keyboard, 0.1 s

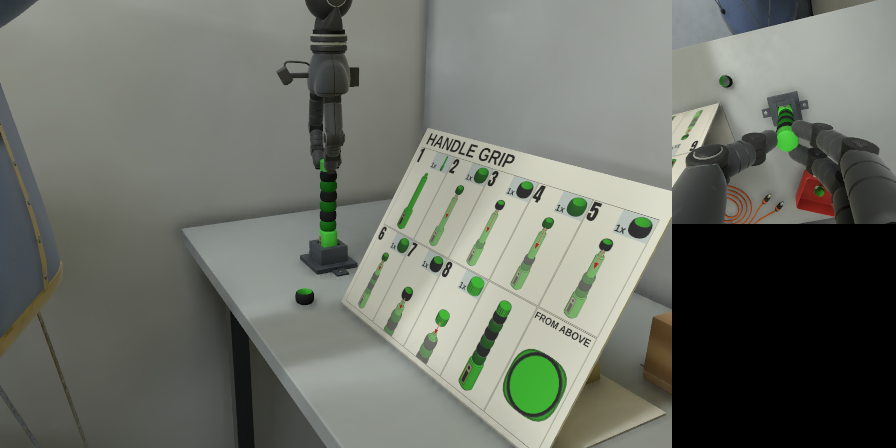R -13 235 1048, 0 100 0, -17 0 99, 13, tips 0 -18 176, 15 18 178, -15 17 177. Camera 431, 0 32 95, 100 0 0

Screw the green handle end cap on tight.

> x12 thumb 0 -13 6 index 0 10 5 middle 0 9 4
